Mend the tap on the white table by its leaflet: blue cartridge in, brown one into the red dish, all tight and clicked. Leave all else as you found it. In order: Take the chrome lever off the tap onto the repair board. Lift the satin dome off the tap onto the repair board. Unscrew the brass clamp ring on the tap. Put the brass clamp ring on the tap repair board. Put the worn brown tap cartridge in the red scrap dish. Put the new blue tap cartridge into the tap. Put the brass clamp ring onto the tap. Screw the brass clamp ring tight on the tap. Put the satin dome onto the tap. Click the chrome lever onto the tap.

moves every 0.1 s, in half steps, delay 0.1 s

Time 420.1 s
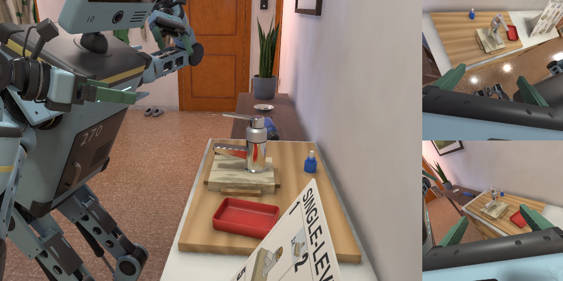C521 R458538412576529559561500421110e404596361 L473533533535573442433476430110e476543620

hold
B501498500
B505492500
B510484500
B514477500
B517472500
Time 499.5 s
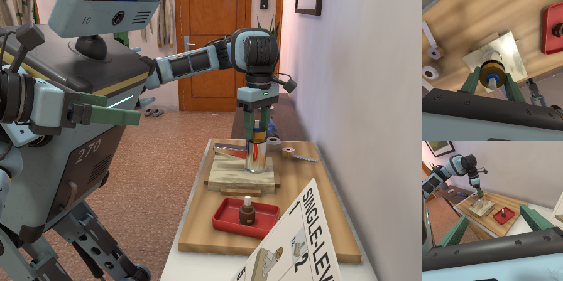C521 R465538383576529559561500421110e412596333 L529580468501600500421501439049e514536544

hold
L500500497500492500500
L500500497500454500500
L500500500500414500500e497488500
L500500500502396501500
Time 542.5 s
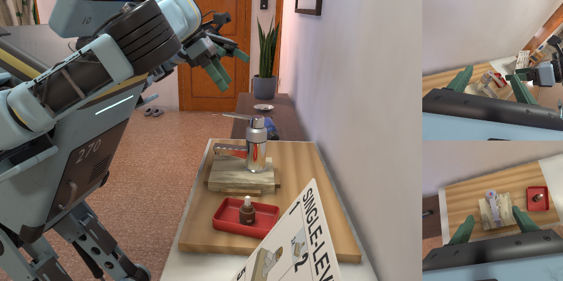C521 R512548470558581492485500401080e473512399 L517534508547523415419473448080e446557607

hold
hold
hold
hold
hold
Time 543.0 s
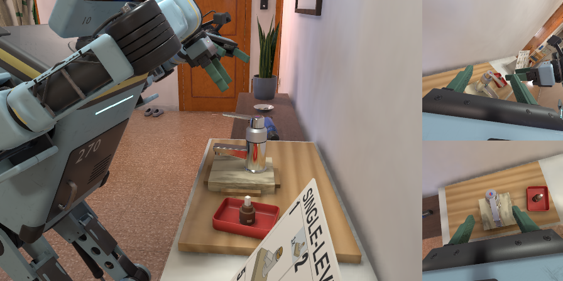C521 R512548470558581492485500401080e473512399 L517534508547523415419473448080e446557607

done
